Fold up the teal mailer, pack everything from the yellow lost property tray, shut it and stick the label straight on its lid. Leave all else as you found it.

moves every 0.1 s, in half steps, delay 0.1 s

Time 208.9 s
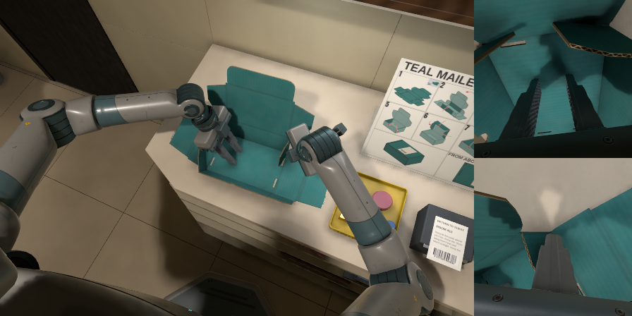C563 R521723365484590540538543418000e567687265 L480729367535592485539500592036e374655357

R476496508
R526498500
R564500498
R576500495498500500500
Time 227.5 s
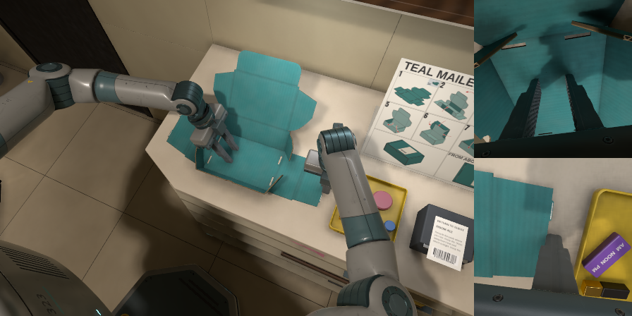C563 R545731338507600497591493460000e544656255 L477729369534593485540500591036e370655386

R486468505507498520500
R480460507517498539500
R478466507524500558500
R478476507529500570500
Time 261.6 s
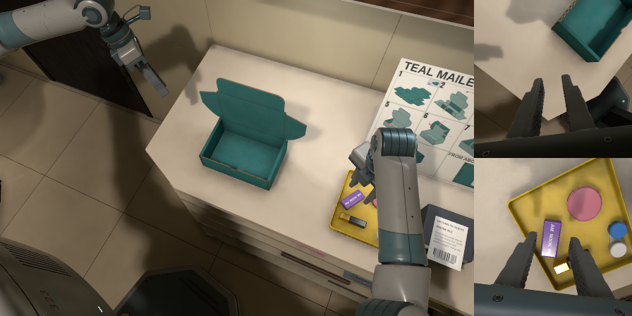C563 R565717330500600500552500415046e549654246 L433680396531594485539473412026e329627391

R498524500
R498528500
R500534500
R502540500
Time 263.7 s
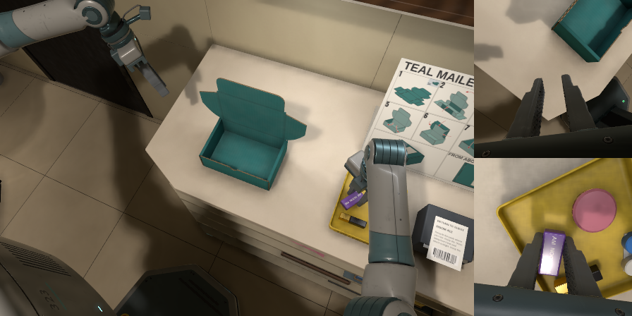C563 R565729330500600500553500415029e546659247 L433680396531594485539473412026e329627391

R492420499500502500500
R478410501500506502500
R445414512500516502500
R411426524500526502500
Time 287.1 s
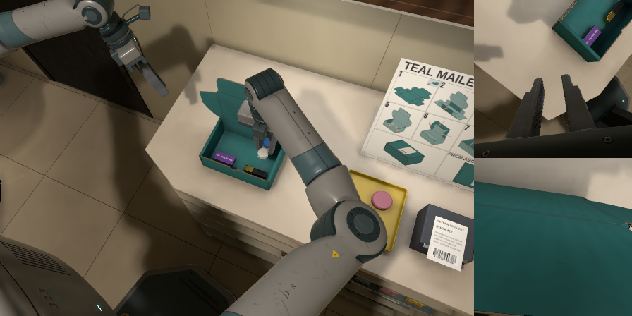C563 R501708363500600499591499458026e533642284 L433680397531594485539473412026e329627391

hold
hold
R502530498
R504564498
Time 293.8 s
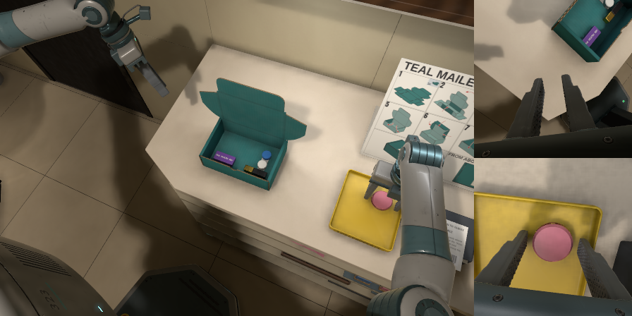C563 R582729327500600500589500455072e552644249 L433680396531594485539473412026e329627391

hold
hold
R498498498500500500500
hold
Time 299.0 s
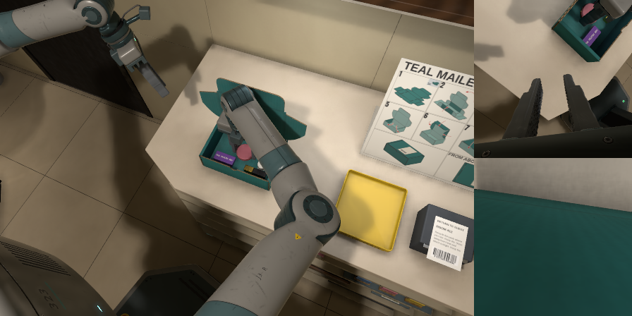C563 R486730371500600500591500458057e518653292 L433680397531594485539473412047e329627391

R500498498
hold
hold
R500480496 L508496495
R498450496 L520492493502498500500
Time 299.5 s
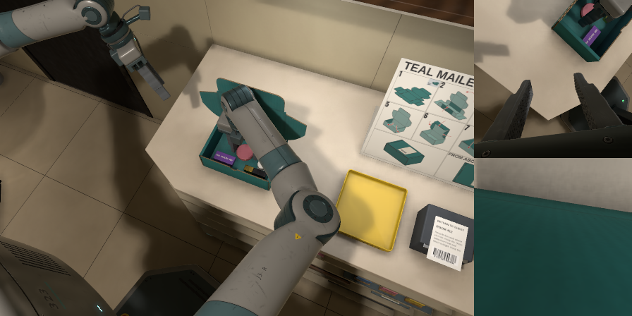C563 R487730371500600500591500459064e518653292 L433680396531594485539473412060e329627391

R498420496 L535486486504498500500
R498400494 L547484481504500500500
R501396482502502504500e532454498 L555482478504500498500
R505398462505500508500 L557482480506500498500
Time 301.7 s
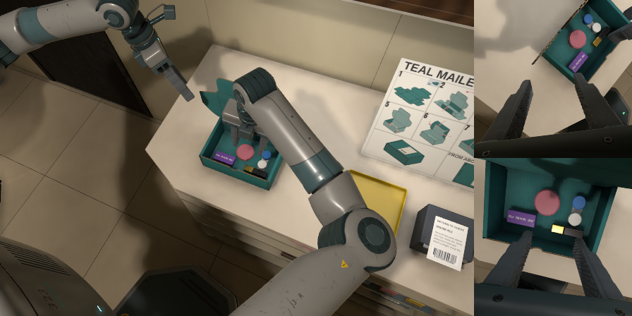C563 R492696359489599507593512466060e538641278 L452675391533594490539477411060e346627395

R594432520521448509500 L555506508
R592432520523448510500 L549514509
R590430520523446508500 L536524506
R585438518523448508500 L526532504
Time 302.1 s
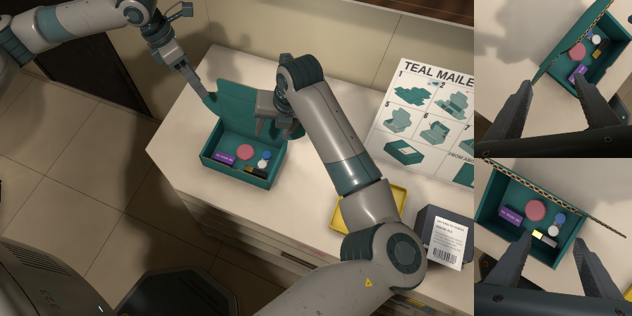C563 R506687362482597513598519493060e544635272 L460675393533594490539477411060e355628396

R566472522518460505500 L518538503
R538512525512472503500 L516540501
R510546525506486502500 L514538501
R496556524502496500500 L512532501500498500500
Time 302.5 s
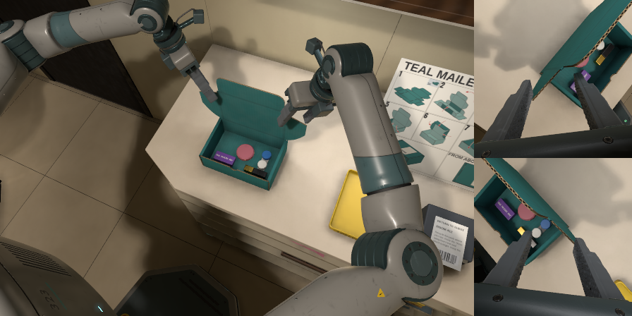C563 R520679366472594519594523525060e546632270 L466682394533594490539477411060e359631395

R493542517496518502500 L508520501494482500500
R492520507488538507500 L506508498486462503500
R494502496485554511500e498500504 L502498494482446505500
R493496490483560511500 L499496488478440505500e506502500
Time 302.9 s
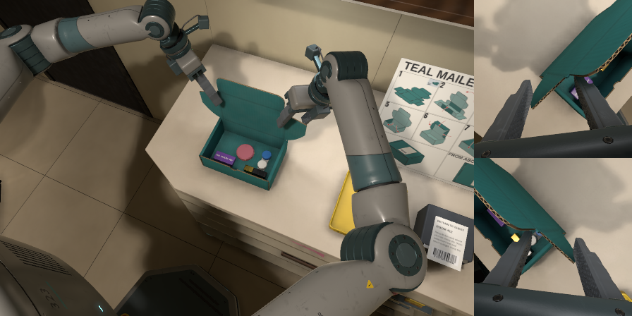C563 R520687370471594519595526518060e544636273 L467687395533594490548474416060e361634394

R491496487481564511500 L499496482478438505500
R483498485481564513500 L500498478478436507500
R475498486481564513500 L506498470478436507500
R463498488481562513500 L514500465478438507500
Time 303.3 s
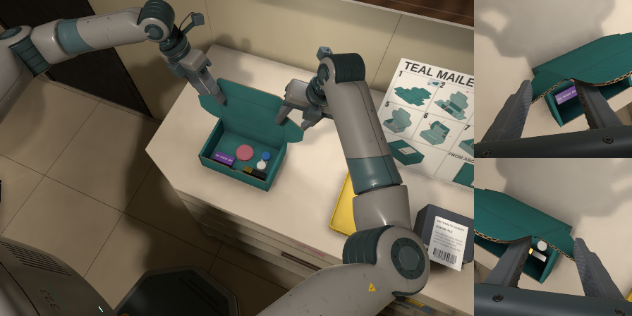C563 R518687368471594519592532479060e545636271 L467687393533594490576467444060e361635394

R450500495485548511500 L529500458482452505500
R434500504490530507500 L545500453488470503500
R429498515498504502500 L559498456498496498500
R435498518504486498500 L556496466506514496500
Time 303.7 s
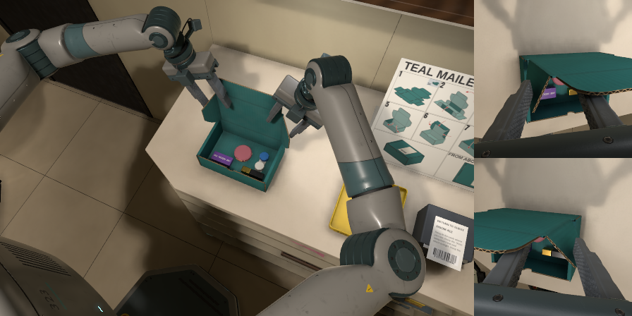C563 R511687368472594519579534449060e543638272 L472687386532594490590466473061e366637394

R476492504504488500500 L521494485504512498500
R517486487502500502500 L484488501500500498500
R548468475498510504500 L457476517496492498500e458486507
R555450476 L447464524496492498500
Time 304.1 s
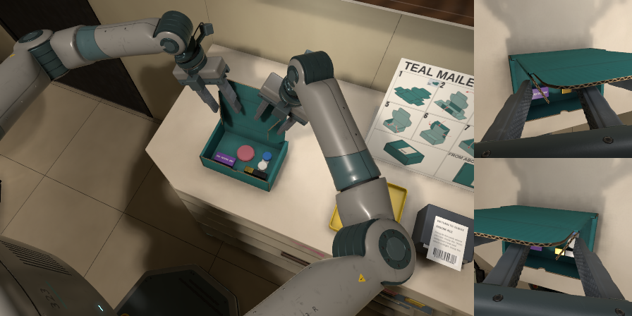C563 R506686369472594518581534452060e542638274 L476687383532594490589466469060e371637393

R537424479496502494500 L444454530494486500500
R515410483495494486500 L440452532492478503500
R493398486492488476500e498418534 L434462535488464505500
R477400492492486470500 L430474537482452505500
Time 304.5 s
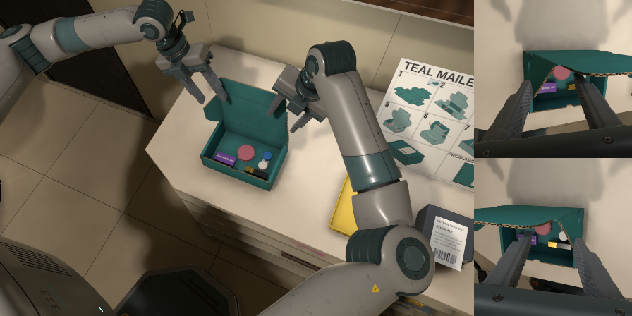C563 R513675365474595517580531449060e545632272 L467680388533594490591465478060e361633395

R457418515490486467500 L449478542480446507500
R445444540488486467500 L471476544478444507500
R442472558488488471500 L495474546480446507500
R450488560488492475500 L507476544482452505500
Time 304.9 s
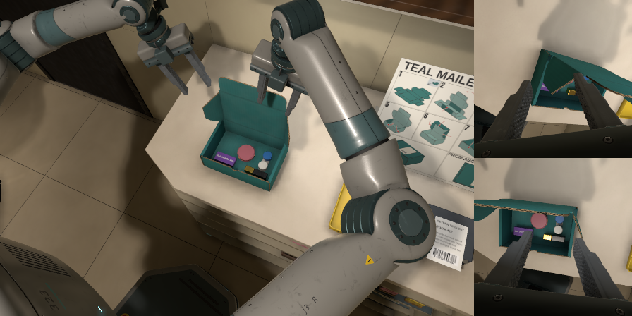C563 R507661367491599510589512455060e540617284 L458675395533594490594468511060e353631395

R467494540 L508482528488468503500
hold
R498496498502500498500 L502494498
hold
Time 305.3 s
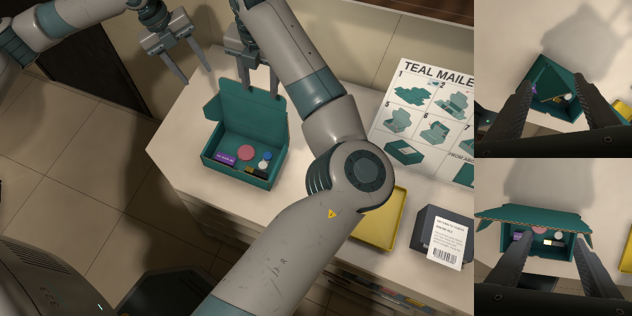C563 R500659376502600504591500458060e529612296 L458673402533594489590473535060e355629395

hold
hold
hold
R498498500 L498498500
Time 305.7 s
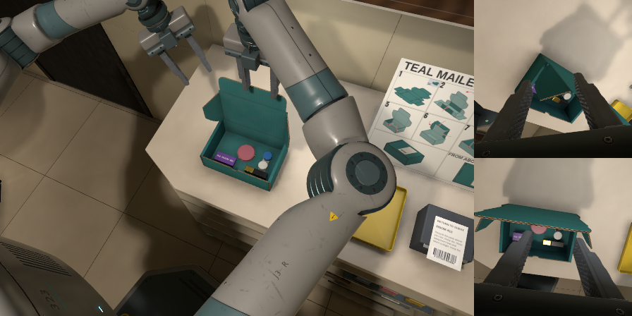C563 R500659376502600505591500458060e530612296 L459672402533594489590472535060e355629395

R496498500 L498498500
hold
hold
hold
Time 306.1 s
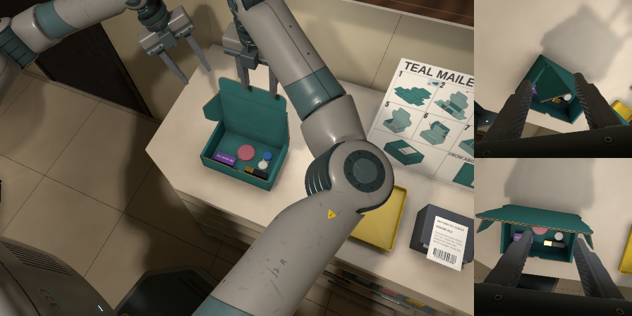C563 R500659376502600505591500458060e529612296 L458672402533594489590472535060e354629395

R513498511
R526502522500502500500
R523512520
R513522509
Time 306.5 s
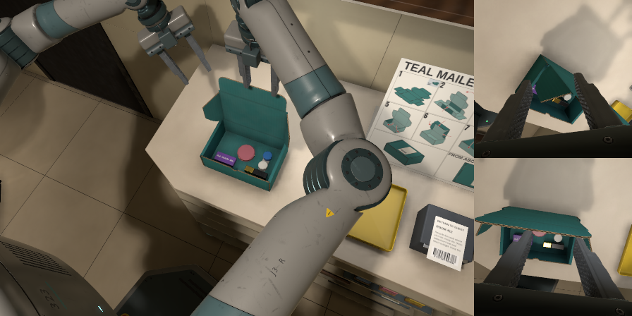C563 R501659379502600505591500458060e528612297 L458672402533594489590472535060e354629395

R504522500
R500516494
R497508488
R493506478
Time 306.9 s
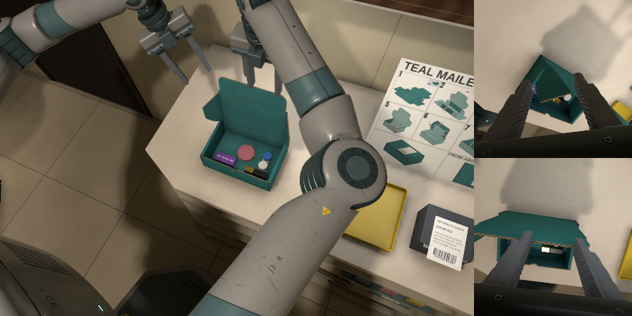C563 R503663380502600505590500457060e528613297 L458673402533594489590472535060e354629395

R488510469
R483516459
R478530449e522524476
R476548445
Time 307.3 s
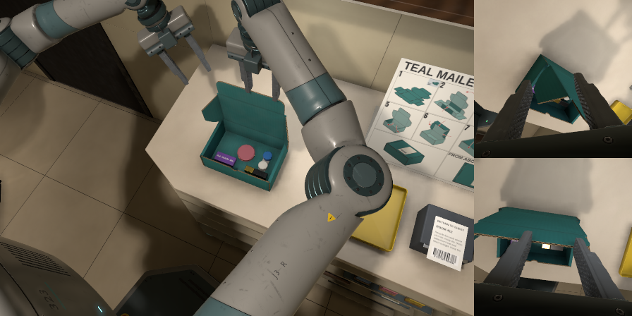C563 R501663376503600505590500457060e530615295 L458672402533594489590472534060e354629395

R478570449
R483592459
R493602478
R500590494
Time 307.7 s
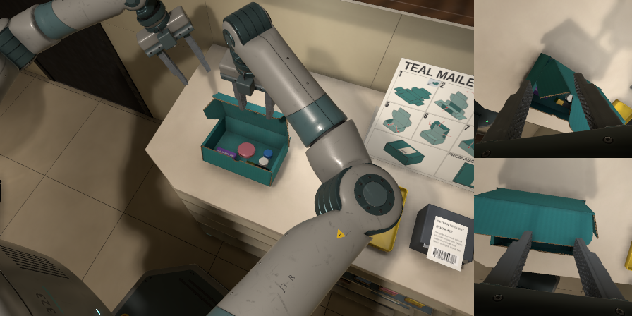C563 R497671367503600505590500457060e534621290 L458672402533594489590472534060e354629395

R507576508
R509560513
R502520500
R495476484
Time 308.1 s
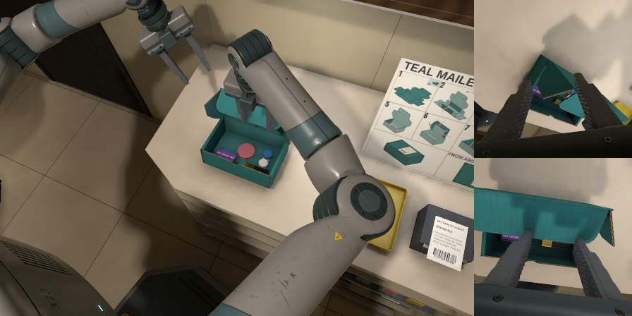C563 R498685369502600505590500457060e533629289 L458672402533594489590472535060e354629395

R493436480
R497414488e506450506
R508408499500502502500
R521412509500508506500e505430510
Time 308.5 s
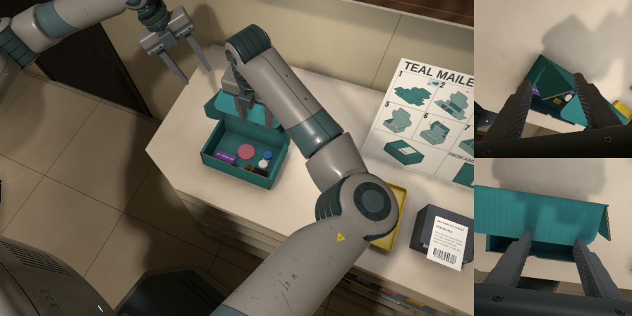C563 R497678367503600505590500457060e534625289 L458672402533594489590472535060e354629395

R544440505501526514500e519448489
R570470499502546524500e534474468
R588494492502558530500
R596502491502562532500
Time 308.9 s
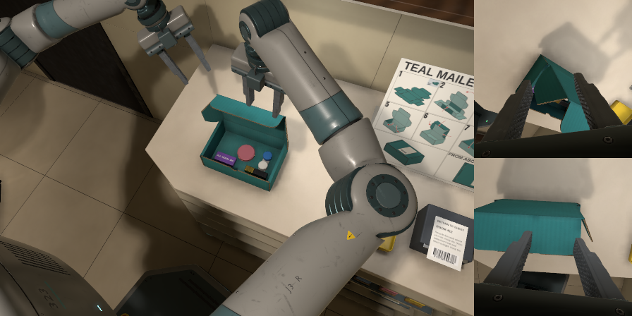C563 R503666368496600505584506446060e538616287 L458672402533594489590472535060e354629395

R594504492502562532500
R592502492502562532500
R586502494502558530500
R578502495502552526500
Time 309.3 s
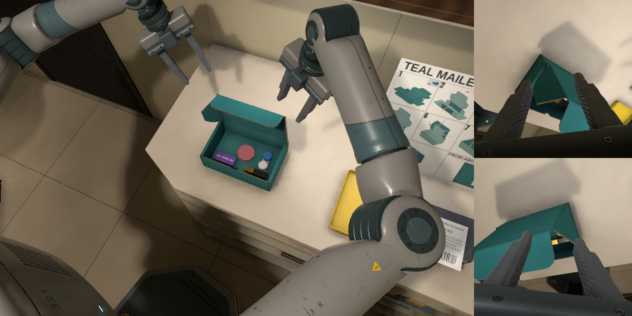C563 R518667367481598510559519422060e545620277 L459672402533594489590472534060e354629395

R552500494503534518500
hold
hold
R498498498
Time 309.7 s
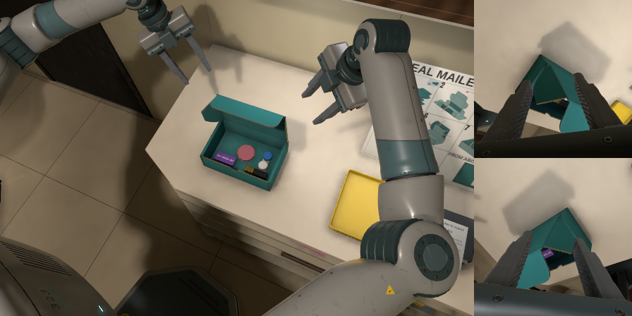C563 R530667367471594518531527409060e548623271 L458672402533594489590472535060e354629395

hold
R496502498 L502500494
R484522495 L512512477
R467548492 L523526460502500500500
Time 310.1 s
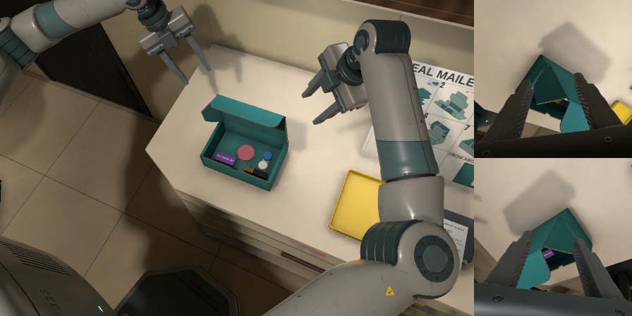C563 R530667367471594519531528409060e548623270 L458672402533594489590472535060e354629395

R457570493502500498500 L531544454e526522496
R456578497 L533556456502500500500
R460578503 L530562468502500500500
R464570506 L528560476
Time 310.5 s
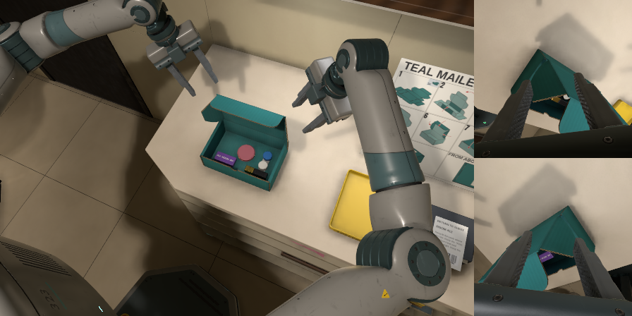C563 R524678366472594519531528409060e548630269 L463679396533594490590472534060e357633395

R460548505 L528540476
R452522503e489514511 L530520468
R448504504e489504515 L534502464
R450498503502500500500 L534500464502500498500
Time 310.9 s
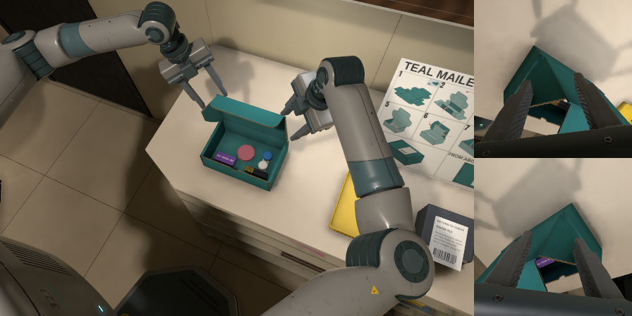C563 R517688368472594519531528409060e545635270 L468688391533594490590472534060e362637394

R457506491512500495500 L521508462512500495500
R468518470523500490500 L499518458523500490500
R475528456531500486500 L485528453531500486500
R477534451535500486500 L478532449535500482500
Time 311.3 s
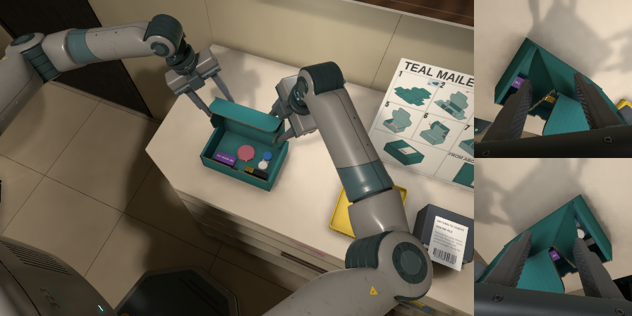C563 R510689367475594525532532411060e546638267 L472689385535594496589468532060e364639393

R479540453537500485500 L481538453537500481500
R481546457537500483500 L481544459537500481500
R483550463537498483500 L484548465537500483500
R484548467535498484500 L486544469535500484500e478554475
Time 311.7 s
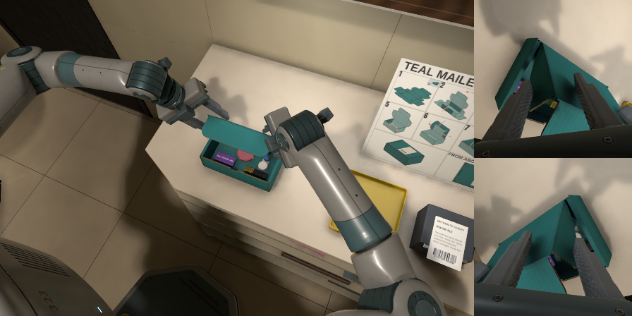C563 R506696359484588545536548420060e550647251 L469696377545588516585452523060e357647390

R488534477525498488500 L492530476523500488500e489536483
L497514486512500493500
L500502496
hold
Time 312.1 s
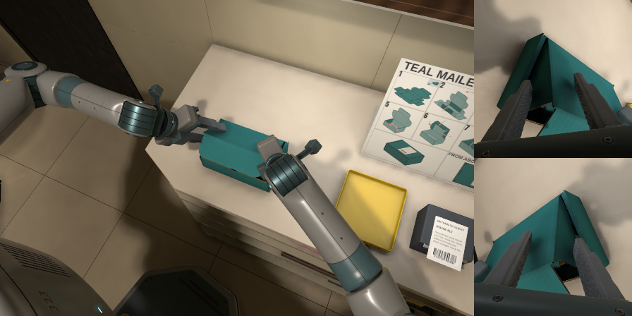C563 R504702355490580560541558429060e550655239 L467702373552580530580442515060e354654387

hold
R505478482 L500496500497504508500
R508456463498498498500 L500494500491508519500
R500440446493490488500e527450486 L500494498488510527500
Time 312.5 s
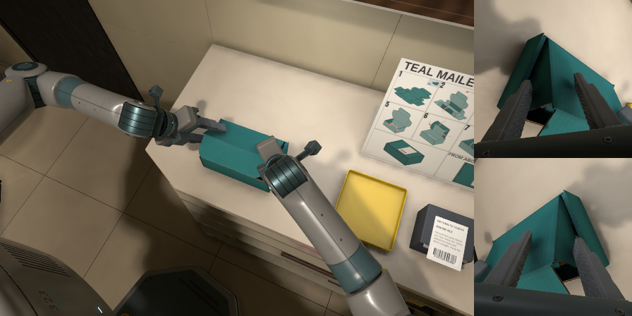C563 R504702354490580559541558429060e550655239 L467702373551581529581443515061e355654387

R484442441489480479500 L498494496486512531497
R464456448482468465500 L498494496484514533490
R451474459477460457500 L496492498484514535505
R442484468475456454500 L496492500484514535509
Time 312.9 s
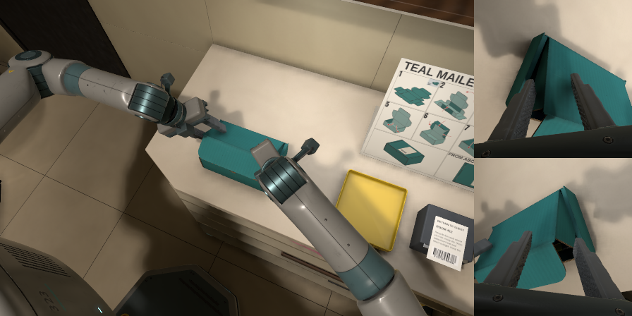C563 R502692345493584554553549431060e554646239 L467701373538590520590459512051e362647390

R440488470475454452500 L496490500484512533500
R440488468475454452500 L496490498484512533500
R444492470477456453500e467454608 L496488496484514533500
R459506481482466465500 L496488496484514533500
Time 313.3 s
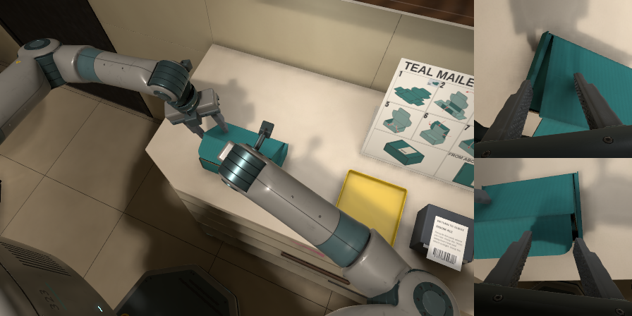C563 R492690339506591541581520445060e551639256 L466700373519598508598480508060e372641392

R478524494486478477500 L496486498484514533500
R492536505 L498488498486512531500e566474496
R501540508 L498488498488510527500e556474496
R505544508 L496496494491506519500
